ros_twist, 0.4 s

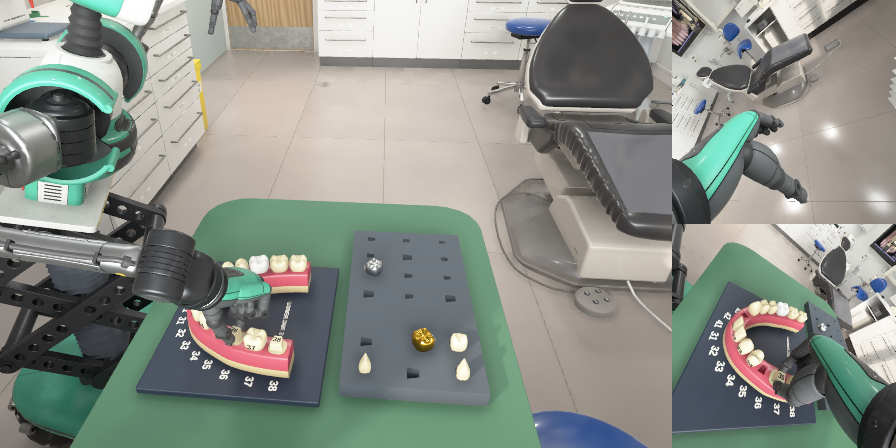R 336 -533 69, 1 0 -100, 62 78 0, 4, tips 15 32 124, 16 58 125, 7 45 62, -10 43 55, -22 42 50. L 407 437 278, 0 0 -100, -100 0 0, 96, tips 15 12 123, 21 -106 124, 4 -106 125, -13 -107 122, -28 -104 102. Base. Camera 366 -1063 584, 18 82 -55, 97 -22 -1

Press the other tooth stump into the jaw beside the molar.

right_twist: {linear: {x: 0.000, y: -0.001, z: 0.035}, angular: {x: 0.00, y: 0.00, z: 0.00}}
right_gripper: {position: 0.000}
right_thumb: {thumb_x: 0.000, thumb_y: 0.000, thumb_z: 0.000}
right_index: {index_x: 0.000, index_y: 0.000, index_z: 0.000}
right_middle: {middle_x: 0.000, middle_y: 0.000, middle_z: 0.000}
right_ring: {ring_x: 0.000, ring_y: 0.000, ring_z: 0.000}
right_little: {little_x: 0.000, little_y: 0.000, little_z: 0.000}
left_twist: {linear: {x: 0.000, y: 0.000, z: 0.000}, angular: {x: 0.00, y: 0.00, z: 0.00}}
left_gripper: {position: 0.096}
left_thumb: {thumb_x: 0.000, thumb_y: 0.000, thumb_z: 0.000}
left_index: {index_x: 0.000, index_y: 0.000, index_z: 0.000}
left_middle: {middle_x: 0.000, middle_y: 0.000, middle_z: 0.000}
left_ring: {ring_x: 0.000, ring_y: 0.000, ring_z: 0.000}
left_little: {little_x: 0.000, little_y: 0.000, little_z: 0.000}
cmd_vel: {linear: {x: 0.000, y: 0.000}, angular: {z: 0.000}}
